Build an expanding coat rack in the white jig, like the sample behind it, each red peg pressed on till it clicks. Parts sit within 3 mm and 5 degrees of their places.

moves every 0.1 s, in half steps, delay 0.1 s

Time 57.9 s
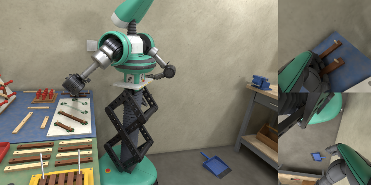C520 R531645606593528476475595516096t515488623i521606624m504606625r487607622l472604602e566575594 L387641583500600502525502403007t517470607i518439608m507456571r490460563l478461557e416580478

L500476500m500500497
L500476500i501504498m500500497r500499498l500499498
L500480500
hold
hold
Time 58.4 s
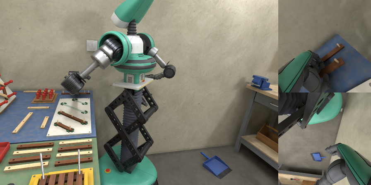C520 R531645606593528476475595516096t515488623i521606624m504606625r487607622l472604602e566575594 L387636583500600502525502403007t518470607i518439608m507456567r490459561l478459554e415579478

hold
L507488486500512500500
L515478471500522500500
L519482456500532500500
L522492449500538500500
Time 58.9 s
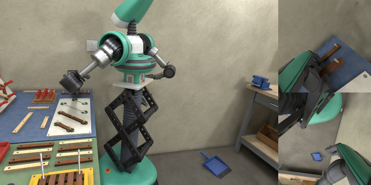C520 R531645606593528476475595516096t515488623i521606624m504606625r487607622l472604602e566575594 L389633577500600502512502401007t518470607i518439608m507456567r490459561l478459554e414575473

L522496445499540498500
L522498445499540498500
L524500444499540498500
L524500444499542498500
L524500444499542498500
